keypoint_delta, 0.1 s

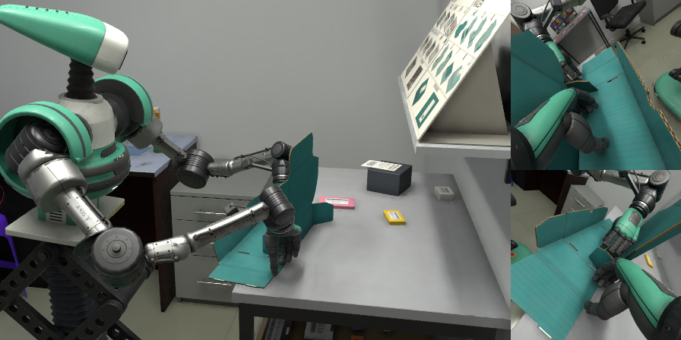R 45 616 1208, 1 100 4, 15 -4 99, 39, tips 15 19 125, 21 76 126, 4 69 125, -12 76 122, -28 77 109. L 50 620 1373, -1 100 0, 11 0 99, 61, tips 14 -7 124, 21 -84 125, 3 -82 125, -12 -86 121, -26 -87 110. Base. Camera 636, 0 30 95, 100 1 0

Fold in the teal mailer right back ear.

R508502522499498486498503498t500500500i500500500m501512500r500499500l500500500 L502509497496500507495502499t502495500i500496501m500488502r500500500l497498499 B500500500
